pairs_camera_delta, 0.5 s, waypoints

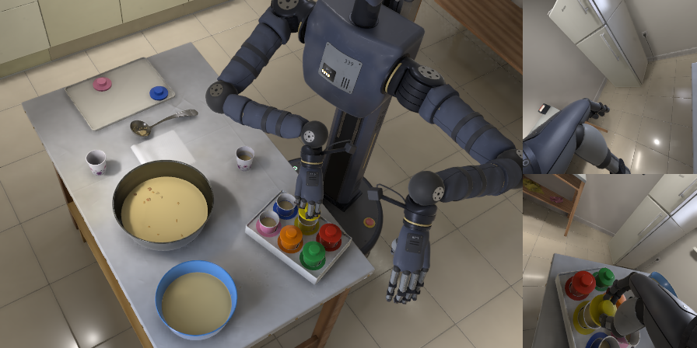R 140 95 1679, -8 59 80, -1 80 -59, 22, tips 15 28 124, 24 65 125, 6 66 125, -10 41 58, -22 41 52. L 297 224 1339, -7 59 80, 17 -79 59, 96, tips 15 12 123, 21 -106 124, 4 -106 125, -13 -107 122, -28 -104 102. Base. Camera 1522, 8 -59 -80

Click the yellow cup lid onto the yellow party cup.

R: position x=-1 y=+15 z=+25 grip=-14 thumb thumb_x=+0 thumb_y=+6 thumb_z=-1 index index_x=+0 index_y=-3 index_z=-1 middle middle_x=+0 middle_y=-2 middle_z=+0 ring ring_x=+0 ring_y=+1 ring_z=-1 little little_x=+1 little_y=+0 little_z=+0 | L: position x=+0 y=+0 z=+0 | base forward=+0 left=+0 turn_left=+0.0
